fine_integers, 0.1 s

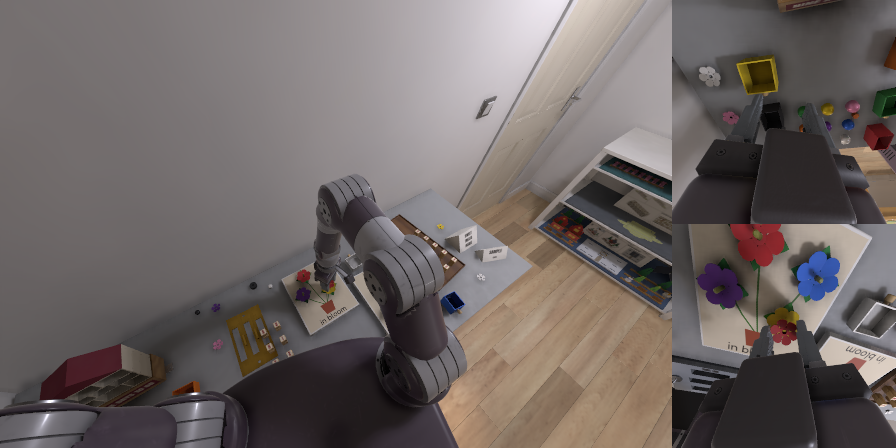R 402 -114 72, -1 0 -100, 70 -72 -1, 36. L 119 582 113, 0 0 -100, -7 -100 0, 58. Base. Head -17 50. Camera 15 -20 868, 62 -19 -76, -30 -96 0
40157,-11360,7177,-29077,-11767,106,3556,11874,58180,11328,31391,-1172,60,5831,0,0,0,-3001,8694

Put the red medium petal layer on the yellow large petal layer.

40171,-11462,7015,-29077,-11764,104,3514,11862,58166,11342,31394,-1172,70,5831,-6,5,-2,-2984,8694
